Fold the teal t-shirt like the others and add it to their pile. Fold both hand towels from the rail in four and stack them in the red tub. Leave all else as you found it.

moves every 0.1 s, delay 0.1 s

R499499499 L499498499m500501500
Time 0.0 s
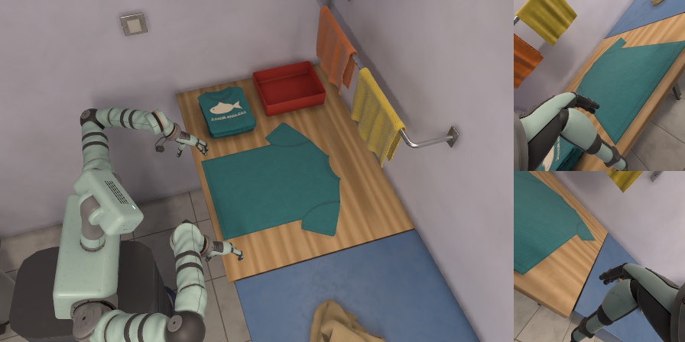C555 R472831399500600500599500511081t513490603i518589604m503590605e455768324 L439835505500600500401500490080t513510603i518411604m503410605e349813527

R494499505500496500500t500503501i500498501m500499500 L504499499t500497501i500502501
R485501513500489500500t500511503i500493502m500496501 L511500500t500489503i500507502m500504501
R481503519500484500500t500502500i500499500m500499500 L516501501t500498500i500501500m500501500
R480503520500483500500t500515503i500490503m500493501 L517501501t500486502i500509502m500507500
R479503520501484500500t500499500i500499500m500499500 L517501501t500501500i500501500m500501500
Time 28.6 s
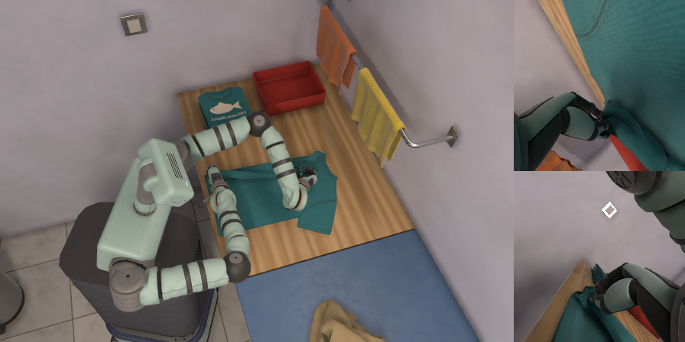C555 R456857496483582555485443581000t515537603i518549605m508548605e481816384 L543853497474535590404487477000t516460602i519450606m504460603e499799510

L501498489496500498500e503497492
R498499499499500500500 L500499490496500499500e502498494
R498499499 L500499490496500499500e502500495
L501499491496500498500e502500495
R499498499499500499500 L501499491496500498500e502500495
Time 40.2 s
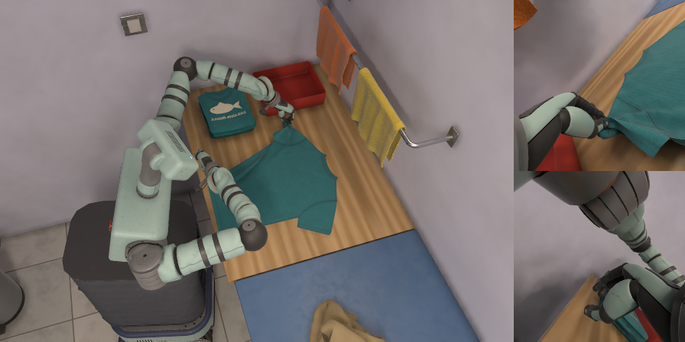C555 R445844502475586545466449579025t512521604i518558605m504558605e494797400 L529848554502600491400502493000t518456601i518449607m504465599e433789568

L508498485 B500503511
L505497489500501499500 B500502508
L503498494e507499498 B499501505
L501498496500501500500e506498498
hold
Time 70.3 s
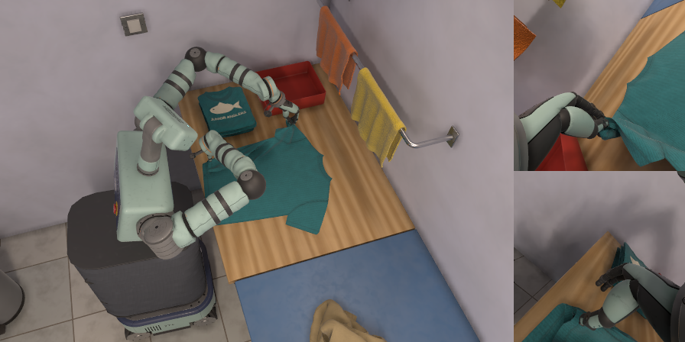C555 R451857522500600500478500598054t512506605i518573606m503573605e493790440 L532839547500600500400500493000t518456601i518449607m504465599e442787579

R500505499
R500504499
R499504498
R499504498
R499504499
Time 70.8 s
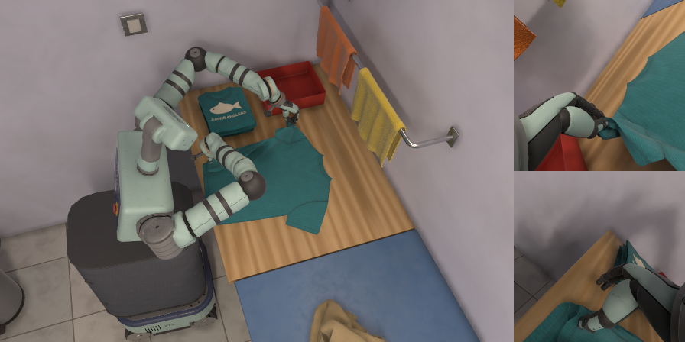C555 R451860522500600500479500598058t512504605i518575606m503574605e493792440 L532839547500600500400500493000t518456601i518449607m504465599e442787579

hold
hold
hold
R499499500t500501500i500501500
R498499501t501505500i500498500m500498500
Rt500502500i500499500
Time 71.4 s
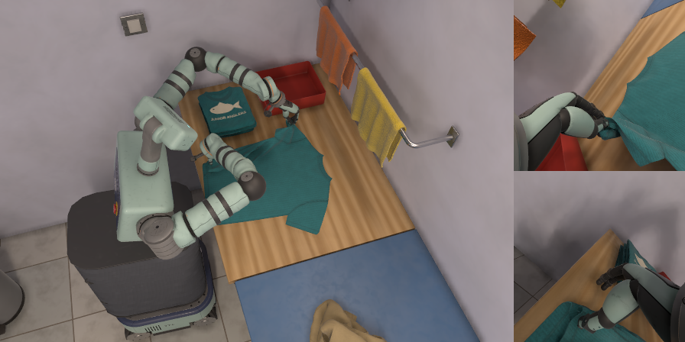C555 R451861523500600500478500598058t512504605i518575606m503574605e493793441 L532839547500600500400500493000t518456601i518449607m504465599e442787579

R499498501t500505500i500496500m500495500
R499499501i500496500m500495500
R498499501t500504500m500495500
R498499501t500504500i500496500m500496500
R498499501t500504500i500496500m500495500
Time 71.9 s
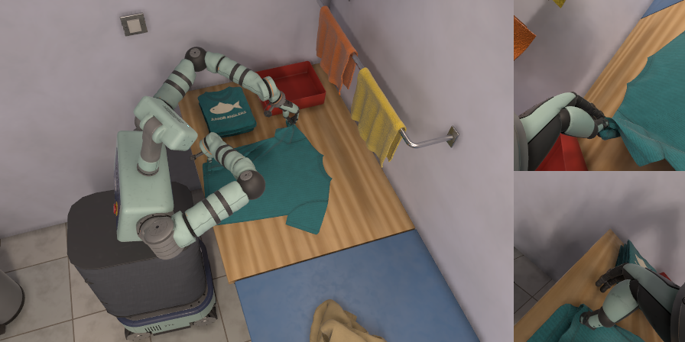C555 R451861524500600500478500598047t513510605i518570606m503568606e492793442 L532839547500600500400500493000t518456601i518449607m504465599e442787579

R499499501t500504500i500496500
R499499501t500504500i500495500m500496500
R498499501t500501500i500498500m500499500
R498499501t500504499i500497499m500498499
R499499501t500501500i500497500m500497500
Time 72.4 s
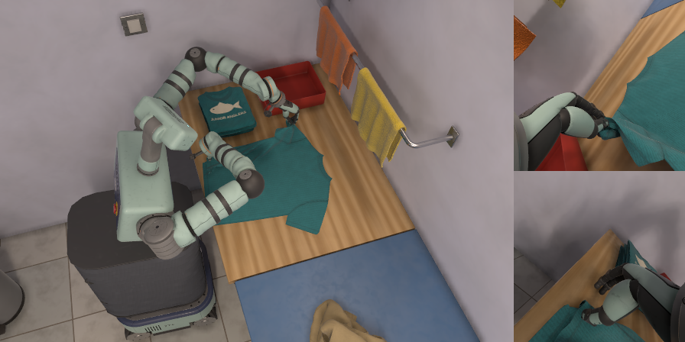C555 R450862525500600500478500598038t513514605i518565606m503563605e492793443 L532839547500600500400500493000t518456601i518449607m504465599e442787579

R499499501t500504500i500495500m500495500
R498499501t500504500
R498499501i500496500
Rt500502500
R499499499t500506499i500495499m500497499
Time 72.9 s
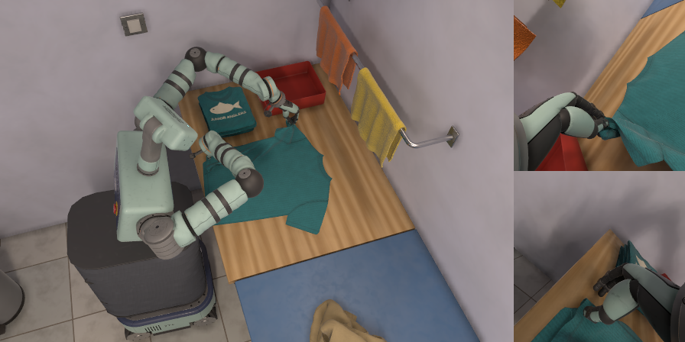C555 R450862526500600500478500598028t513519604i518559605m503558605e491794444 L532839547500600500400500493000t518456601i518449607m504465599e442787579

Rt500499500i500499500m500499500
Rt500505499i500496499m500498499
Rt500500501i500501500m500501500
Ri500501500
hold
Rt500499500
hold
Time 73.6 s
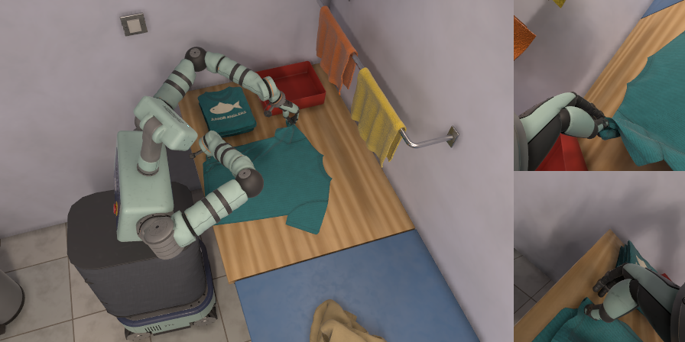C555 R450862526500600500478500598024t513521604i518558605m503558605e491794444 L532839547500600500400500493000t518456601i518449607m504465599e442787579

Rt500501499
R499499499t500504499
R499500500t500501500
R499500501t500501500i500498500m500499500
R498500501t500503500
R498500501t500502500m500498500
R498500501t500504500i500496500m500496500
R498500501t500504500
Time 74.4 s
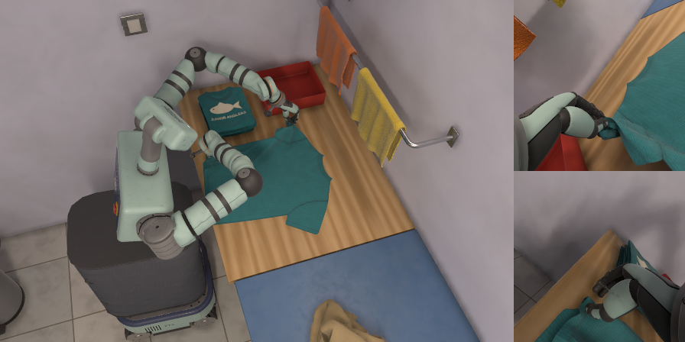C555 R450863527500600500478500598021t513523604i518556605m503557605e491794445 L532839547500600500400500493000t518456601i518449607m504465599e442787579

R499500501i500496500m500496500
R499500502t501504500i500496500m500496500
R499500502t500504500i500496500m500496500
R499500501t500504500i500496500m500496500
R499500501t500505500i500496500m500496500
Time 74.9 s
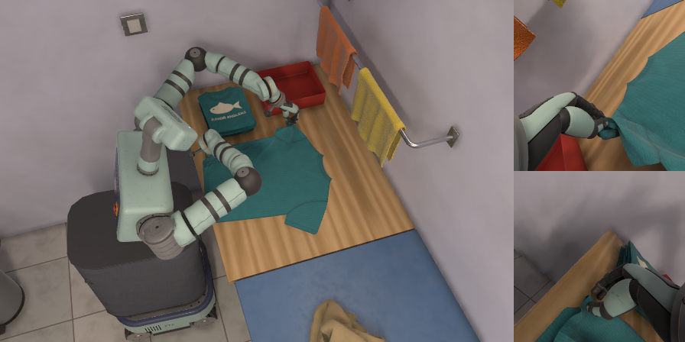C555 R449863529500600499479501598012t512526605i518550605m503551605e490794446 L532839547500600500400500493000t518456601i518449607m504465599e442787579

Rt500505500i500495500m500496500
R499501500t501506500i500495500m500496500
Rt501506500i500495500m500496500
Ri500495499m500495500
Rt501501499i500494499m500495500
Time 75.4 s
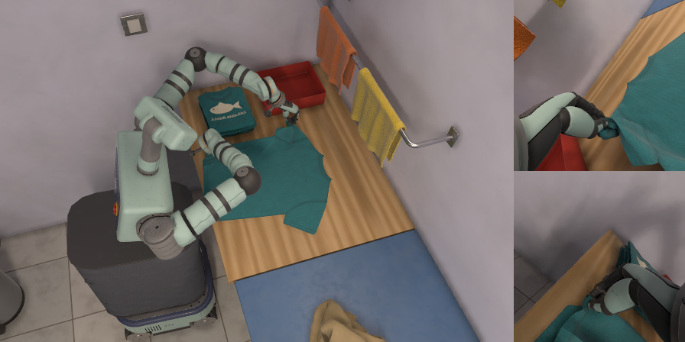C555 R449862529500600500479501598002t512531605i518544606m503545605e490794447 L532839547500600500400500493000t518456601i518449607m504465599e442787579

Rm500495500
R499501499t501503499i500497499
R499499499t501511498m500499499
R499496498t502516496i499495498m501498498
R498493498t502519494i499492497m501497497
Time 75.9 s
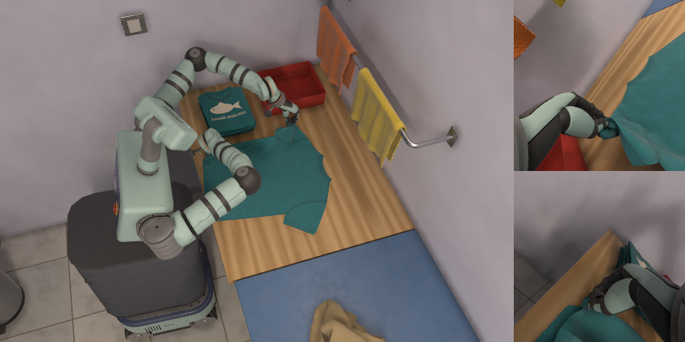C555 R449862529501600500479501598000t512530605i518541605m503541606e490794447 L532839547500600500400500493000t518456601i518449607m504465599e442787579

R498492499m501496497
R498491499i498490496
R499491498t502513495i498491496m500495498
R499492498
R499492498
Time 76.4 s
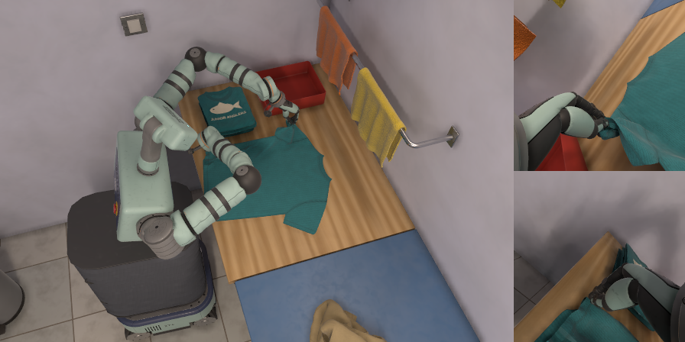C555 R449859529500600500478500598000t511539604i518541605m504541605e490792446 L532839547500600500400500493000t518456601i518449607m504465599e442787579

R499494499
Rt502506498i499496498m500498499
hold
Rt502503499i499497499
Rt501501500i500498500m500499500
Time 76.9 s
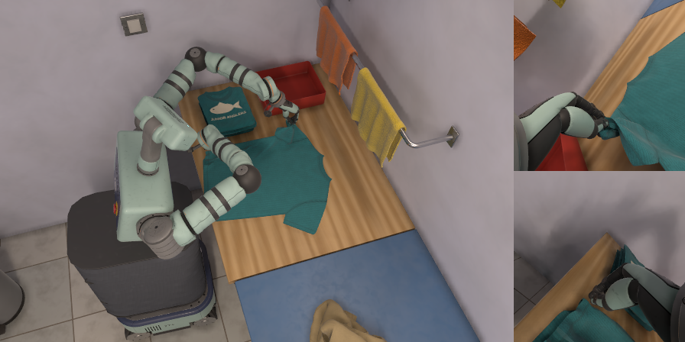C555 R449857529501600500478500598000t511539604i518542605m504542605e489791446 L532839547500600500400500493000t518456601i518449607m504465599e442787579

hold
Rt501499500i500499500m499500500
Rt501499500i500501500m499501500
hold
Rt501501499i500499500m500500499
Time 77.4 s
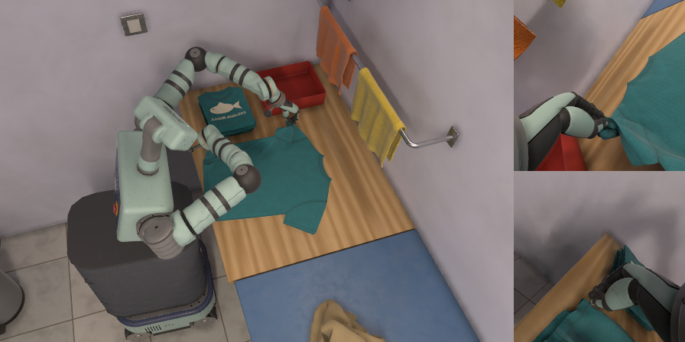C555 R449857529500600500478500598000t511537604i519543606m503542606e489791446 L532839547500600500400500493000t518456601i518449607m504465599e442787579

Rt501503498i500498499m500499499
Ri500497499
R501499497t501502499i500498499
R503500495t500497500i500502500m500502500
R504501494t500492501i500506501m500506501
R504502494t500489501i500510501m501509501
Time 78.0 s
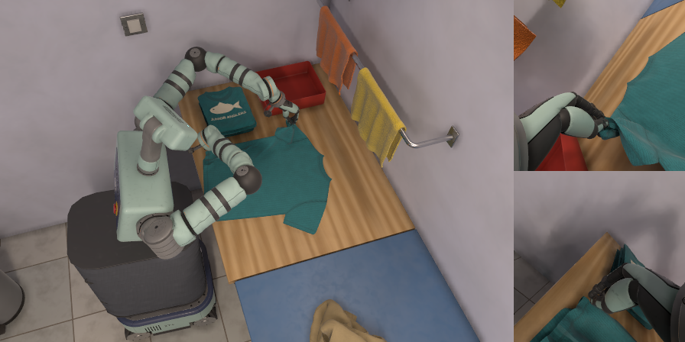C555 R450857528500600500478500598000t511537603i519543605m502542605e490791445 L532839547500600500400500493000t518456601i518449607m504465599e442787579

R503502495t501492501i500507500m501506500
R502502496t501492501i499508500m501507500
R502503497
R501503498i499503500m500504500
R500503499t500499500
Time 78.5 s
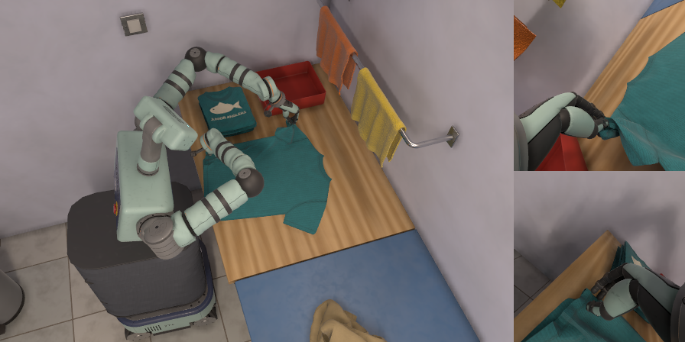C555 R452859526500600500478500598015t512526604i519554606m503552605e492792443 L532839547500600500400500493000t518456601i518449607m504465599e442787579

R499504499
R499505498
R499505498
R499503499
R500501499
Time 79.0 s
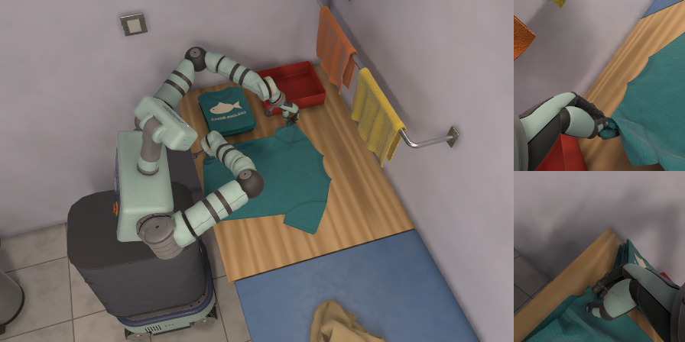C555 R452862526500600500478500598017t512525604i518554606m503554605e492794443 L532839547500600500400500493000t518456601i518449607m504465599e442787579

hold
Ri499500499
hold
Rt501503499i500497499
Rt501508498i500494499m500498499
Rt501513496i500492498m500496499
Rt501512497i500493498
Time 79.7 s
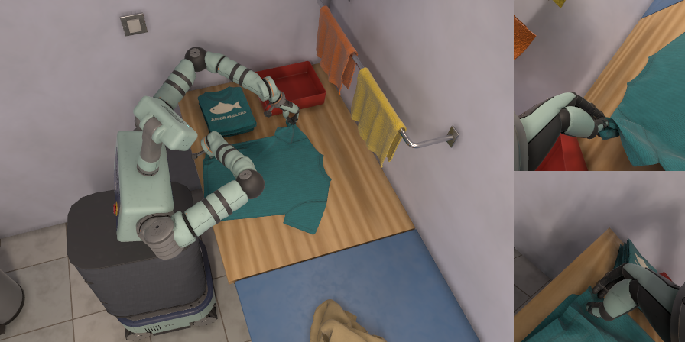C555 R452863526500600500478500598013t513527604i518551604m503553605e492794443 L532839547500600500400500493000t518456601i518449607m504465599e442787579

hold
Ri500496499
Rt500505498m500498499
Rt500506498i499495499m500497499
hold
hold
Ri500494498
Rt501507498m500498500
hold
hold
Rt501508497m500497499
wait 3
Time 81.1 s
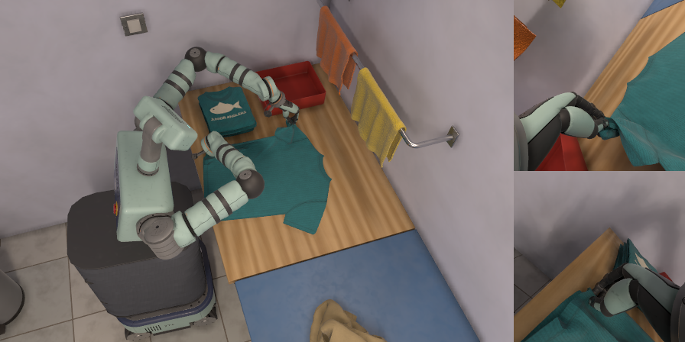C555 R452863526500600500478500598001t513535603i518547604m503549604e492794443 L532839547500600500400500493000t518456601i518449607m504465599e442787579

R499497499
R499494499
R499492499
R498491499i500493498
R498491499
R499491499
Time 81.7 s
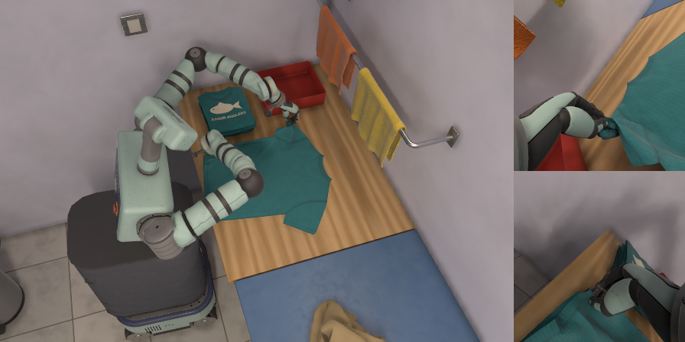C555 R452860526501600500478500598000t513535603i518547604m503548604e492792443 L532839547500600500400500493000t518456601i518449607m504465599e442787579

R499491499
R499492499m500497499
R499495499
hold
hold
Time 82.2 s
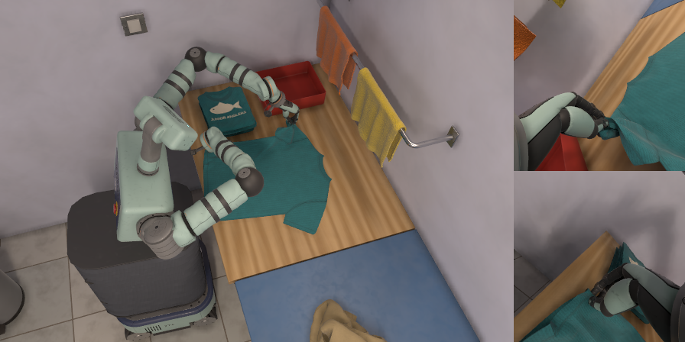C555 R452857527500600500478500598000t514534603i518547605m503548604e491790443 L532839547500600500400500493000t518456601i518449607m504465599e442787579

hold
R499496496502500501500 L499496493502500500500
R499493494504500501500 L500493488504500500500
R500492493504500500500 L500491486505500501500
R500493494504500500500 L500492486506500501500
R500494495504500501500 L500493486506500500500
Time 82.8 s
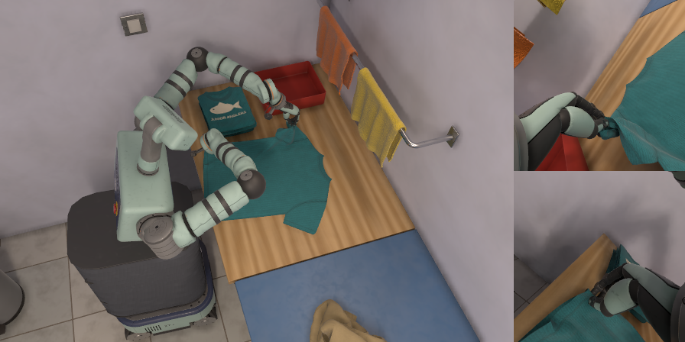C555 R452855525500600504479496598000t514534603i518547605m503548604e493790440 L532837543499600505400499493000t518456601i518449607m504465599e445785577

R499494494504500501500 L500494487505500500500
R499495493504500501500 L500495486505500501500
R500496493504500500500 L501496485505500501500
R500496494504500500500 L501497485505500500500
R500497494505500501500 L501498485506500500500
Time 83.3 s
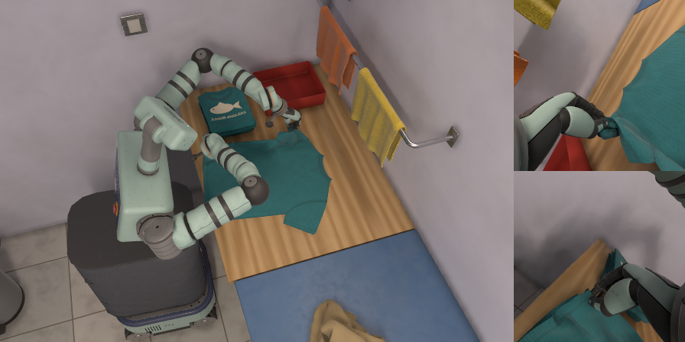C555 R452852523499599512479488597000t514534603i518547605m503548604e496791435 L532835537498599515400499493000t518456601i518449607m504465600e450783572

R500498493506500501500 L501498485507500501500
R500497492506500501500 L501499484507500501500
R499497492506500501500 L501499484507500501500
R500498493506500501500 L501499484507500501500
R500498493506500500500 L501499484507500501500
